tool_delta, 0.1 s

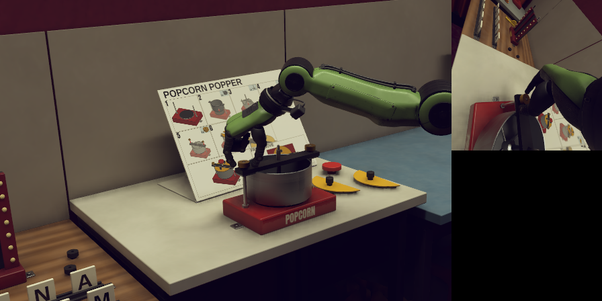R 20 381 1207, -4 96 28, -100 -5 2, 18, tips 15 23 125, 15 69 125, 6 43 74, -10 40 66. Base. Camera 528, -1 28 96, 100 5 0

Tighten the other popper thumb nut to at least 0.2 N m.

R500500501500500500492t500506500i500495500m500500500r500500500 B500500500
